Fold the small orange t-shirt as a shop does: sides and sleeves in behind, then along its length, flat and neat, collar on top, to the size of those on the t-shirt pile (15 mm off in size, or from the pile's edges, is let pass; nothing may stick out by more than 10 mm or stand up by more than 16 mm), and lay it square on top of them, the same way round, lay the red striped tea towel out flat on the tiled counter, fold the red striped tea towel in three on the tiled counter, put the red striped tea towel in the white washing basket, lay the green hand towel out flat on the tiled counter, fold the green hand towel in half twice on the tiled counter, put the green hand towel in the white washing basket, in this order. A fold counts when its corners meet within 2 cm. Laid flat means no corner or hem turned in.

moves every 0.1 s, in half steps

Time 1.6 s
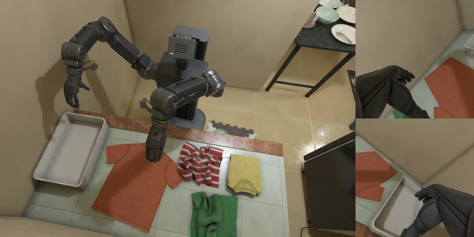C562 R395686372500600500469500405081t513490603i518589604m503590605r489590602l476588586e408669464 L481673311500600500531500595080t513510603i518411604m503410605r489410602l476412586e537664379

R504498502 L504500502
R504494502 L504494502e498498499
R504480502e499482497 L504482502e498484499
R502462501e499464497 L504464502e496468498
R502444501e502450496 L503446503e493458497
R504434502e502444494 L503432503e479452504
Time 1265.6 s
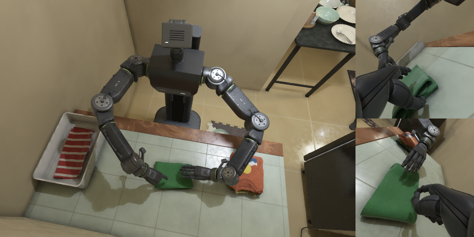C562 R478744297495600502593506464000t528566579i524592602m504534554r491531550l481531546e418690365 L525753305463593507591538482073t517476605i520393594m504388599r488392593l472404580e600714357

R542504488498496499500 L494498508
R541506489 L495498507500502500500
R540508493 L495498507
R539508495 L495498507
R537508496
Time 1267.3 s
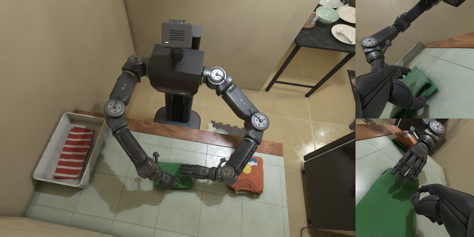C562 R493748293495600502594505465000t528566579i524592602m504534554r491531550l481531546e431695360 L523753306463593508590538481073t517476605i520393594m504388599r488392593l472404580e600714357

R501512503
R501512503
R501512503e510502498
R499512502e510502498
R499512502e507506499
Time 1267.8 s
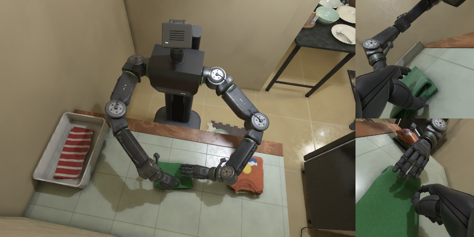C562 R493751293495600502594505465000t528566579i524592602m504534554r491531550l481531546e432695360 L523753306463593508590538481073t517476605i520393594m504388599r488392593l472404580e600714357

R498514504
R498514504
R498514504
R498514504
R498514504
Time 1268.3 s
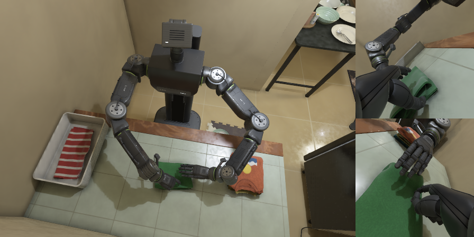C562 R493755293495600502594505465000t528566579i524592602m504534554r491531550l481531546e432697359 L523753306463593508590538481073t517476605i520393594m504388599r488392593l472404580e600714357

R498512504
R498512504
R498510504i501500500
R498510504
Ri501500500
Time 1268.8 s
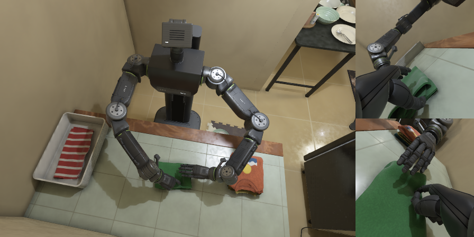C562 R493757293495600501594505465000t528566579i524593602m504534554r491531550l481531546e432699359 L523753306463593508590538481073t517476605i520393594m504388599r488392593l472404580e600714357

hold
hold
L497500503
L494500504
L490500502
L489500504
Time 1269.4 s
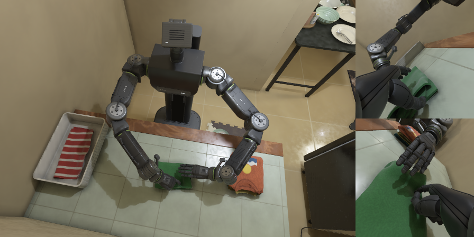C562 R493757293496600501594504465000t528566579i524593602m504534554r491531550l481531546e432699359 L522753307463593508590538480073t517476605i520393594m504388599r488392593l472404580e600714357

Ri501499501 L488500503499500497500
L487500505
L487500505
Ri501498500 L488500503
L489502504
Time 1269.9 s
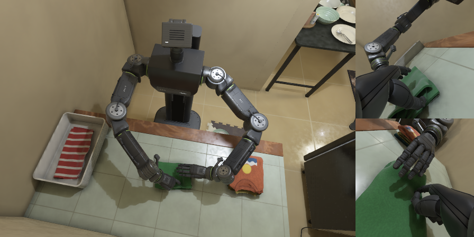C562 R493757293496600501594504465000t528566579i524593602m504534554r491531550l481531546e432699359 L520753307464593508591537480073t517476605i520393594m504388599r488392593l472404580e599714356

L490504502
L492504503
L494504504
Ri501498501
L497502503
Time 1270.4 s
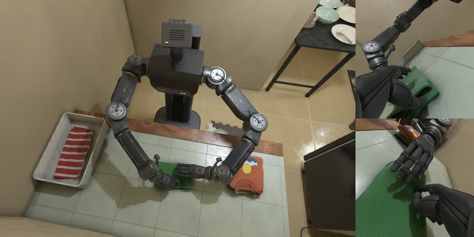C562 R493757293496600501594504465000t528566579i524593602m504534554r491531550l481531546e432699359 L519755307464593508591537480073t517476605i520393594m504388599r488392593l472404580e598715356

hold
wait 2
Ri501497501 L498498504
L499498506
L501498507
L501498509
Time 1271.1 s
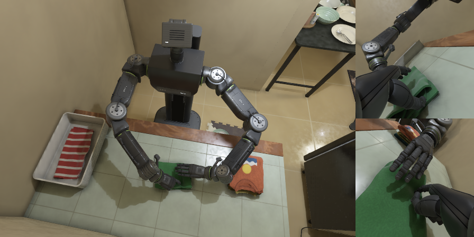C562 R494757293496600501594504465000t528566579i524593602m504534554r491531550l481531546e432699359 L519755308464593508591537480073t517476605i520393594m504388599r488392593l472404580e599715356

L501498509
R498502504 L500498511
L500498511
Ri500497501 L500498511501500503500
L501498509
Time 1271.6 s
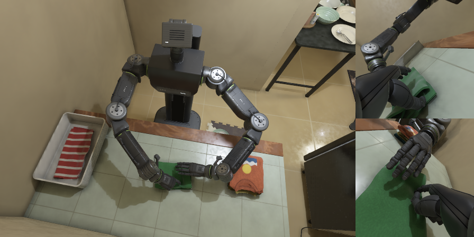C562 R494757293496600501594504465000t528566579i524592602m504534554r491531550l481531546e432699359 L519755309464593508591537480073t517476605i520393594m504388599r488392593l472404580e600715357

L501498509
L501498509
L499498508
hold
L498500504
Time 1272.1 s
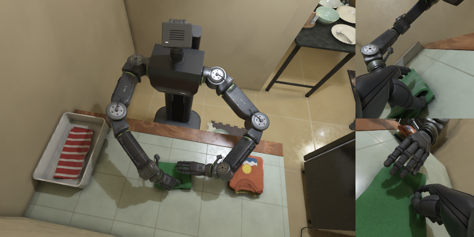C562 R494757293496600501594504465000t528566579i524592602m504534554r491531550l481531546e432699359 L520755311463592508590538481073t517476605i520393594m504388599r488392593l472404580e601715358

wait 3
Ri500497502 L497498503
L494498504
L491498505499500497500
L491498505
Ri501498500 L491498505
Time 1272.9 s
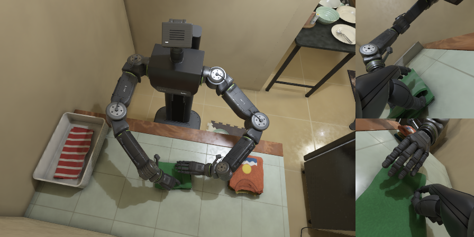C562 R494757293496600501594504465000t528566579i524592603m504534554r491531550l481531546e432699359 L519755311464593508591537481073t517476605i520393594m504388599r488392593l472404580e601715358

L489498504
L488498503
L488496503
L489496504
L490494502e494492493
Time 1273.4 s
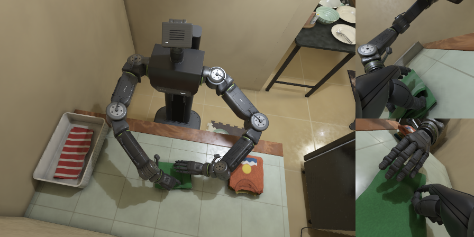C562 R494757293496600501594504465000t528566579i524592602m504534554r491531550l481531546e432699359 L517754312464593508591537480073t517476605i520393594m504388599r488392593l472404580e600715357

L492492503
L495488502
L497488503
L497488501
L497490501
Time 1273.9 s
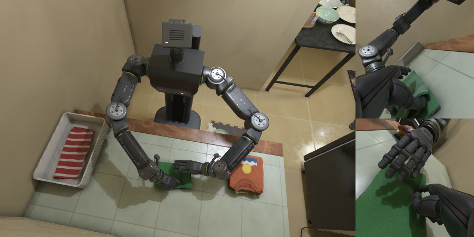C562 R494757293496600501594504465000t528566579i524592602m504534554r491531550l481531546e432699359 L516752312464593508591537480073t517476605i520393594m504388599r488392593l472404580e600713357

L497490501
Ri500497501 L497490501
hold
L499494502
hold
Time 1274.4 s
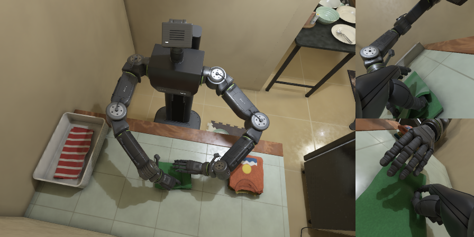C562 R494757293496600501594504465000t528566579i524592602m504534554r491531550l481531546e432699359 L516751311464593508591537480073t517476605i520393594m504388599r488392593l472404580e600713357

hold
hold
L498500499
L499504497
L500506496
L500508496
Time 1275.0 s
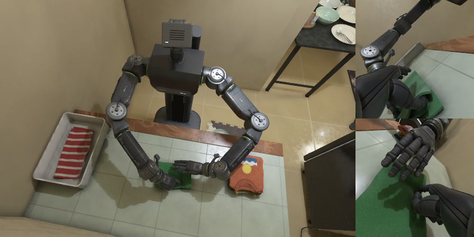C562 R494757293496600501594504465000t528566579i524592602m504534554r491531550l481531546e432699359 L516751311464593508591537480073t517476605i520393594m504388599r488392593l472404580e599713357

L500508496
L499510497
L500510500
L499510502
L499510502
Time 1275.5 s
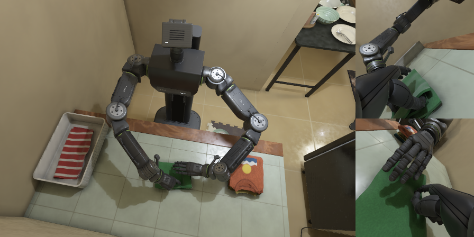C562 R494757293496600501594504465000t528566579i524592602m504534554r491531550l481531546e432699359 L516754310464593508591537480073t517476605i520393594m504388599r488392593l472404580e599714356

L497508501
L497506501
hold
hold
L499500502
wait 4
L501500503
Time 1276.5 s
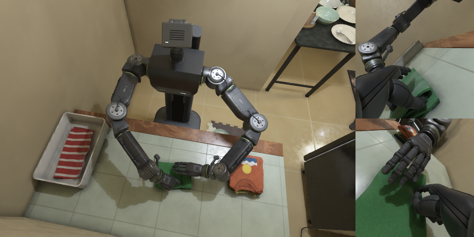C562 R494757293496600501594504465000t528566579i524592602m504534554r491531550l481531546e432699359 L516755310464593508591537480072t517475605i520393594m504388599r488392593l472404580e599715356

L505500504502502501500
hold
L507498505
L507498505t500501500
L506498507
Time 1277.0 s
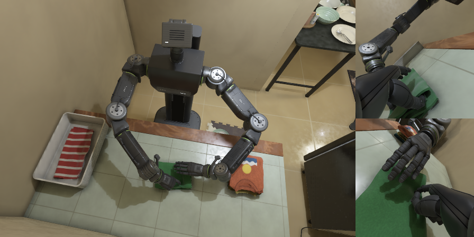C562 R494757293496600501594504465000t528566579i524592602m504534554r491531550l481531546e432699359 L517755310463593509590538480071t517474604i520393594m504388599r488392593l472404580e599715357

L506500507
L504500506499500502500
L504500506
Ri501497502 L503498508
L505498509
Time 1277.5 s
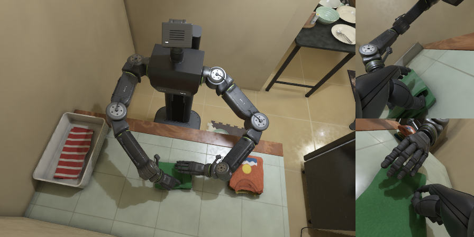C562 R494757293496600501594504465000t528566579i524592602m504534554r491531550l481531546e432699359 L519755311463592509590538480072t517475604i520393594m504388599r488392593l472404580e600715358

L505498509
Ri501498501 L503498508
Ri501499500 L503498508
Ri501500500 L501500507
L501500507
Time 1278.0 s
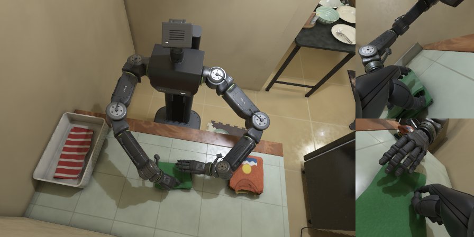C562 R493757293496600501594504465000t528566579i525593602m504534554r491531550l481531546e432699359 L520755313463592508590538480072t517475604i520393594m504388599r488392593l472404580e602715359

Ri500499500 L501500507
Ri500498500
L500498504
Ri500498500
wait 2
Ri500497501 L499496502
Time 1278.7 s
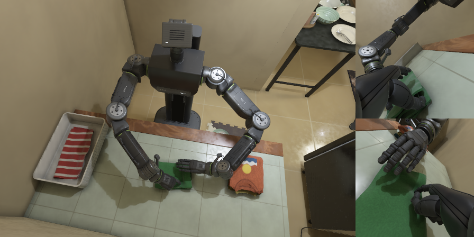C562 R494757293496600501594504465000t528566579i524593601m504534554r491531550l481531546e432699359 L520755313463592509590538480072t517475604i520393594m504388599r488392593l472404580e602715359

L502492501499498497500
L504490500
L507490499
L508492497
L509494493
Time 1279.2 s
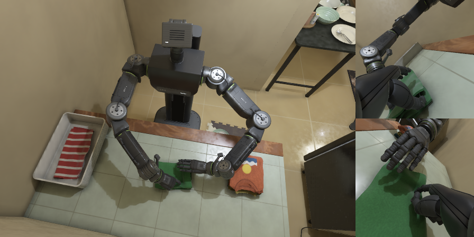C562 R494757293496600501594504465000t528566579i524593601m504534554r491531550l481531546e432699359 L521754313464593508591537480072t517475604i520393594m504388599r488392593l472404580e603714360

L508494491
L505496489
Ri500497502 L502498490
L498498490
Ri500496502 L497498492
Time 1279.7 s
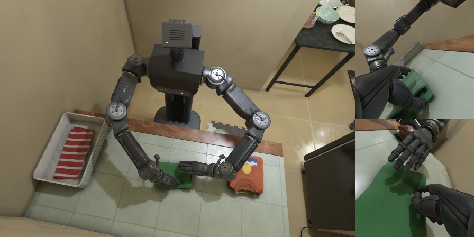C562 R494757293496600501594504465000t528566579i524593602m504534554r491531550l481531546e432699359 L522753310464593508591537480072t517475604i520393594m504388599r488392593l472404580e602714359

L495500491
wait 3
Ri500497501
hold
hold
Ri500497500 Lt496531500i501495496m500491494r498491493l498496496
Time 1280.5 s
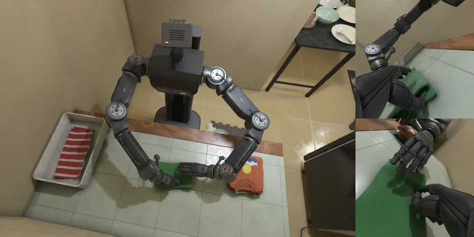C562 R494757293496600501594504465000t528566579i524592602m504534554r491531550l481531546e432699359 L522753309464593508591537480072t517475604i520393594m504388599r488392593l472404580e601714358

Lt496535499
Lt496530496i501495495m500492494l498496496
Lt498516495i501495495m500496497l498496496
Li500495495l498497496
Ri500496502
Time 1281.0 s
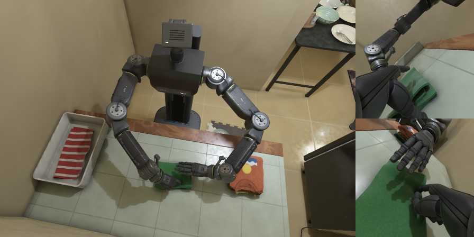C562 R494757293496600501594504465000t528566579i524593601m504534554r491531550l481531546e432699359 L522753309464593508591537480080t512514602i521387589m504377591r486383587l470399575e601714358

Lt500501500i500496496
Ll499498497
hold
hold
L494496504499500497500
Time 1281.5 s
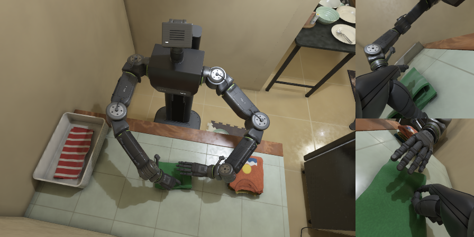C562 R494757293496600501594504465000t528566579i524592602m504534554r491531550l481531546e432699359 L522753309464593508591537480080t512514602i521384586m504377591r486383587l469399575e601714358

L489494504500500496500
L484492506499502493500e491486490
L482492507499502493500
L482492507498502490500
L482494507498502490500
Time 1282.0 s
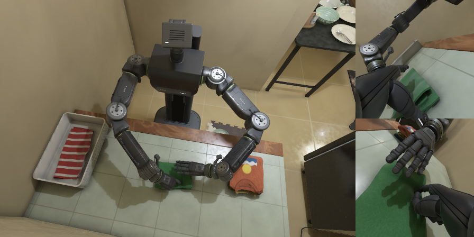C562 R494757293496600501594504465000t528566579i524592602m504534554r491531550l481531546e432699359 L519752310469595507592532479080t512515602i521384586m504377591r486383587l469399575e600712357

L480496507498502490500
L479498508498504490500
L481498509496504489500
Ri499496502 L481498509496504489500
L481500509496504489500
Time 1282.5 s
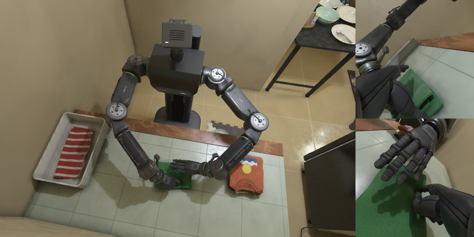C562 R494757293496600501594504465000t528566579i524592602m504534554r491531550l481531546e432699359 L516752311476597506594525476080t512515602i521384586m504377591r486383587l469399574e598710355

L482500507498504488500
L482502507498504488500
Ri500496501 L481502509498504488500
L478500510498504490500
L478500510497504492500
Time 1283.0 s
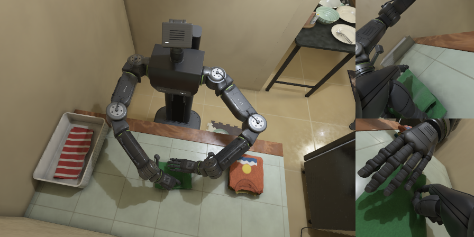C562 R494757293496600501594504465000t528566579i524592602m504534554r491531550l481531546e432699359 L512752312484599505595517473080t512515602i521384586m504377591r486383587l469398574e594709352

L475500509l500499499
L473500508
L475502507
L478506506
Ri500497501 L485512504l500501500
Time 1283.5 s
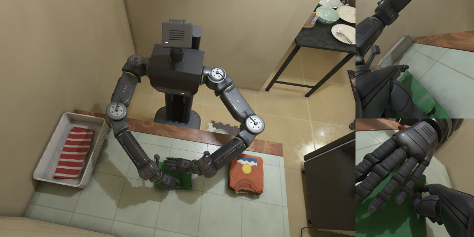C562 R494757293496600501594504465000t528566579i524592602m504534554r491531550l481531546e432699359 L507753314485599505595515472080t512515602i521384586m504377591r486383587l469398573e591709350

L492514503
L497510501l500501500
hold
L499502502l500500501
hold
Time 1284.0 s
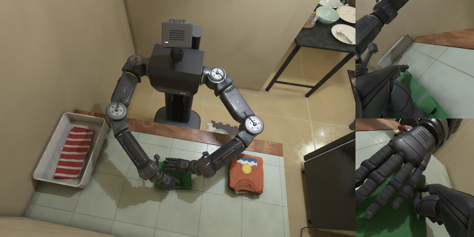C562 R494757293496600501594504465000t528566579i524592602m504534554r491531550l481531546e432699359 L507755314485599505595515472080t512515602i521384586m504377591r486383587l469398574e591710350

hold
Ri500496501
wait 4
Ri500496502 L500500504
L502500505
L502500505e504492502
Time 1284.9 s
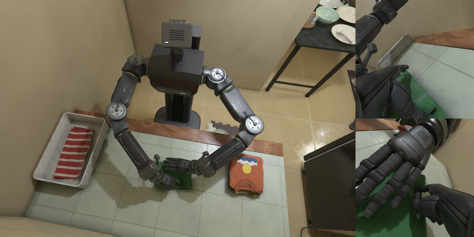C562 R494757293496600501594504465000t528566579i524592602m504534554r491531550l481531546e432699359 L507755314485599504595515472080t511515602i521384586m504377591r486383587l469399575e591710350

L502500505e504492502
L504498506e504496502
L503500508
L503500508
L503500508
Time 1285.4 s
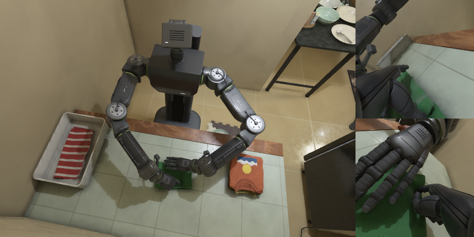C562 R494757293496600501594504465000t528566579i524592602m504534554r491531550l481531546e432699359 L508755315485599504595515472080t511515602i521384586m504377591r486383587l469399575e592709351

L503500508
L503500508
hold
L502500505
L502500505
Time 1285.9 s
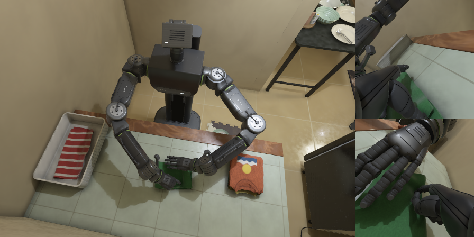C562 R494757293496600501594504465000t528566579i524592602m504534554r491531550l481531546e432699359 L509755316485599504595515472080t511515602i521384586m504377591r486383587l469399575e593709351

L503500508
Ri500496501
hold
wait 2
Ri500497501 L499494502
L501488503
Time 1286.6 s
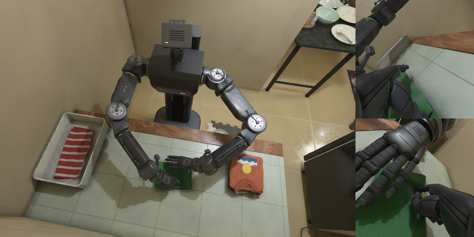C562 R494757293496600501594504465000t528566579i524592602m504534554r491531550l481531546e432699359 L509755316485599505595515472080t511515602i521384586m504377591r486383587l469399575e594709352

L503486503499498502500
L503486503
L507488503
L509490504
L512494507
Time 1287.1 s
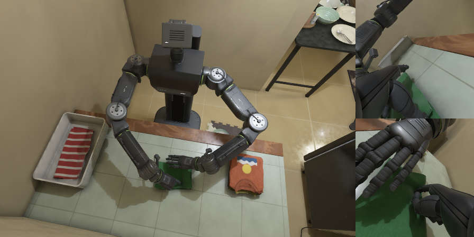C562 R494757293496600501594504465000t528566579i524592602m504534554r491531550l481531546e432699359 L511753317484599504595516473080t512515602i521384586m504377591r486383587l469399575e596708353

L514496513
L513498516
L507498518
L501498522
L499500523
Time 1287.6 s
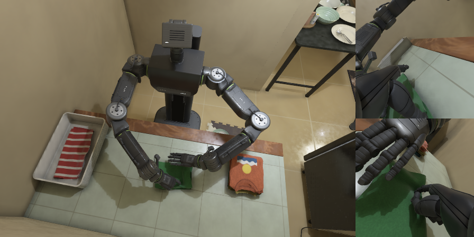C562 R494757293496600501594504465000t528566579i524592602m504534554r491531550l481531546e432699359 L513752319484599504595516473080t512515602i521384586m504377591r486383587l469399575e599708355

L495500522
L493502517
L486502513
Ri500496502 L483502510
L480502511
